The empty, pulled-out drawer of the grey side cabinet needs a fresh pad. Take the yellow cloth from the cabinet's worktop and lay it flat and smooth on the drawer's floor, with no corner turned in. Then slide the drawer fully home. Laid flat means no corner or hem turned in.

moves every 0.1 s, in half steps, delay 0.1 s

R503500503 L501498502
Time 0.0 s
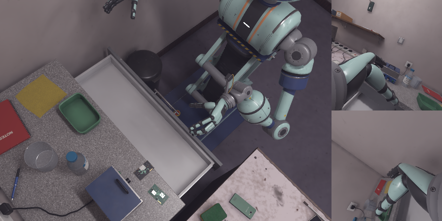C567 R476712432462524411411517543096t515488623i521606624m504606625r487607622e504753522 L548746343409542496508528596096t515512623i521394624m504394625r487393622e654788353

Rm500498500
Ri498500500m500481499r500489501
Ri496500500m500456485r500458494 L503498503
Ri495500500m502444462r502436467
Rm502458456r503448447
Ri498500500m502481468r502477457
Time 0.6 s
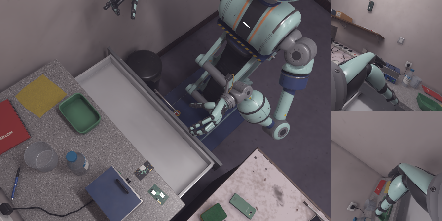C567 R476712432462524411411517543076t515488623i517605624m505553600r488551604e504753522 L548745343409542496508528596096t515512623i521394624m504394625r487393622e654787353

Rr501496478
Rm500499494r500499493
Rm500500495r500500495
R503502503r500501496 L501504502
R503514503e498522489 L501514502e496514498
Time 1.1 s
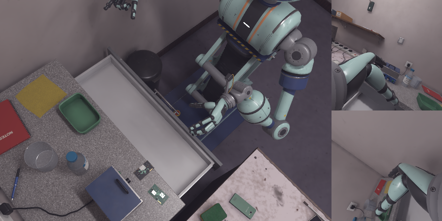C567 R476712432462524411411517543072t515488623i516605624m506543575r490540567e504753522 L548745343409542496508528596096t515512623i521394624m504394625r487393622e654788353

R503530503e498538489 L501530502e495530497
R500544503e499550490 L501546502e494544500
R500550503e502554493 L501550502e500546503
R501546504e501552492 L503546503e498544501
R504540505e499548490 L503540503e494540500
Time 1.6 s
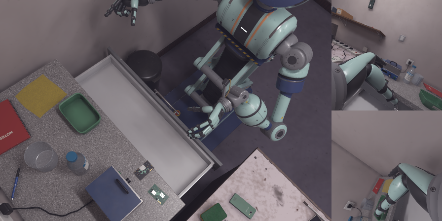C567 R476722432462524411411518543072t515488623i516605624m506543574r490540566e505762522 L548756343409542496509528596096t515512623i521394624m504394625r487393622e655796354

R503538503e498546489 L501538502e493540498
R501536502e497544487 L501536502e492538497
R501538502e498546489 L501538502e493540498
R503538503e498546489 L501538502e493540498
R503536503e497544487 L501536502e492538497
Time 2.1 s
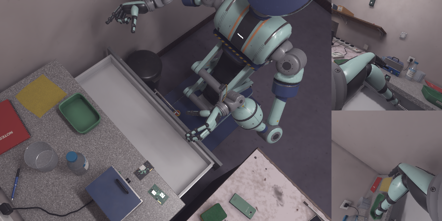C567 R476733432462524411411517543072t515488623i516605624m506543574r490540566e505772522 L548767343409542496509528596096t515512623i521394624m504394625r487393622e655806354

R501526504e491538484 L503526503e488534492
R501514504e493526485 L503514503e488522492
hold
R503496503 L501496502
hold
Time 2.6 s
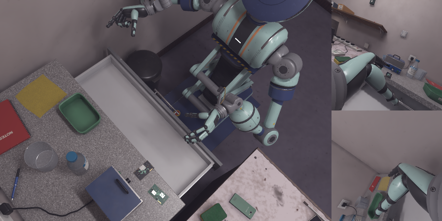C567 R476737432462524411411517543072t515488623i516605624m506543574r490540566e504779521 L548771343409542496509528596096t515512623i521394624m504394625r487393622e654814353

hold
R492506497505498503500t500501500i500499500
R480510489511498507500t500504501i500496501
R467518480518496511500t500508501i500493501
R458522473523494517500t500510501i500491501
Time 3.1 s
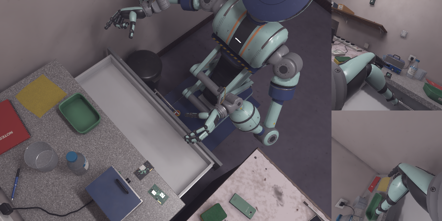C567 R473739430462527412410512542068t515490624i516603624m506543574r490540566e504779522 L548771343409542496508528596096t515512623i521394624m504394625r487393622e654813353

R447528466528492521500t500511501i500489501
R443530464531492521500t500511500i500489500
R441532461533492520500t499511500i499489500e489496475
R441532461531492521500t500511500i500489500
R441530461532492522500t500505500i500495500
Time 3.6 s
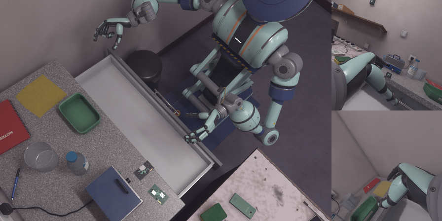C567 R459748420462544419408486536042t515507624i515586625m506543574r490540566e503777520 L548771343409542496508528596096t515512623i521394624m504394625r487393622e654813353

R442532460532490522500t500503500i500495500
R442532460532490522500t500503500
R443532462531492521500
R442532460531492521500i500497500
R442530460531492521500t501507499i501492499m500500498r500500498e487498445
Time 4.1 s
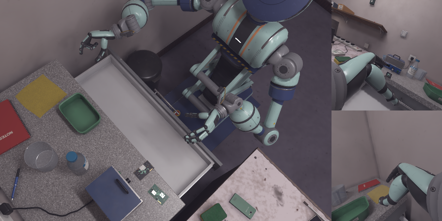C567 R443757410458559431411460520033t515513625i515579625m506543574r490540566e501777513 L548771343409542496508528596096t515512623i521394624m504394625r487393622e654813353

R442530460532492522500t500499500i499500500m500500501r500499500e487494445
R442530460532492522500t500499500i500503500m500500501r500500501
R444532459531492521500t500498500r500500501
R444532459531492521500i500502500
R444532459531490521500
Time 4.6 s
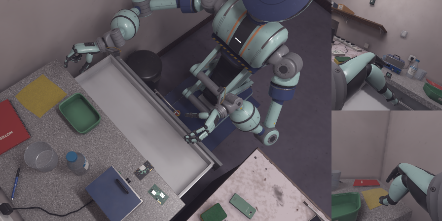C567 R426766399450568446419441499032t515514624i515579625m506543574r490540566e498775503 L548771343409542496508528596096t515512623i521394624m504394625r487393622e654813353

R444532459532490522500
R445530460531492521500
R449530462530492519500
R457524468526494518500e498482428
R466518476520494514500
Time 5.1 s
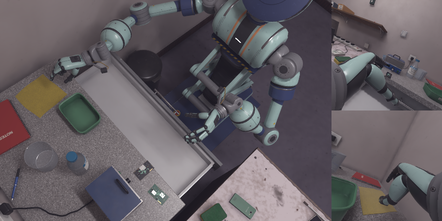C567 R411775389441572462432431474032t515515624i515579625m506543575r490540566e497773489 L548772343409542496508528596096t515512623i521394624m504394625r487393622e654813353

R479510484513496510500
R488506492507498505500
hold
hold
hold
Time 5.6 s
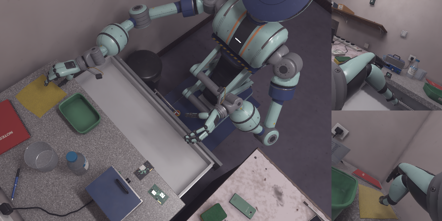C567 R406778386438571467437430467032t515515624i515579625m506543575r490540566e496771482 L548771343409542496508528596096t515512623i521394624m504394625r487393622e654813353

hold
hold
R504496505
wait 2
R505498503
hold
R501500502
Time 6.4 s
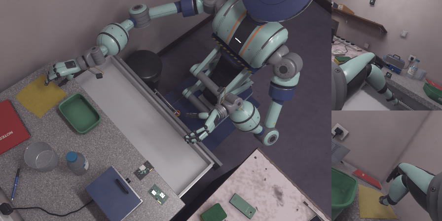C567 R407778386438571467437430467032t515515624i515579625m506543575r490540566e496771482 L548772343409542496508528596096t515512623i521394624m504394625r487393622e654813353

R493510492
R488522484
R483530477
R483532477
R490528485
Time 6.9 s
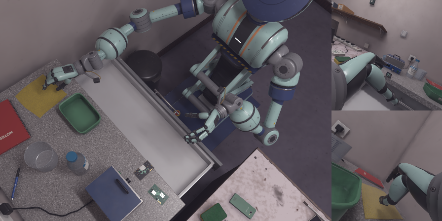C567 R403783382438571467437430467032t515515624i515579625m506543575r490540566e497771477 L548772343409542496508528596096t515512623i521394624m504394625r487393622e654813353

R498522494
R501518502
R505516503
R505518506
R504516505
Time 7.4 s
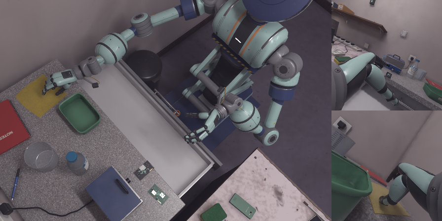C567 R401789380438571467437430467032t515515624i515579625m506543575r490540566e499773472 L548772343409542496508528596096t515512623i521394624m504394625r487393622e654813353

R504510505
Rt499496501
R503504503t499494501
Rt499492501
R504504505t499491501
R512504516500502500500t500490501
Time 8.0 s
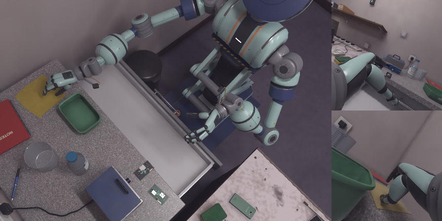C567 R402790380438571467437430467027t515519624i515579625m506543575r490540566e499774471 L548771343409542496508528596096t515512623i521394624m504394625r487393622e654813353

R522502529500504500500t500489501
R527502538500506500500t500488500
R528502539t499488500e499512527
R528504539500504500500t499488500e499510527
R530504541500506500500t499488500e501512528
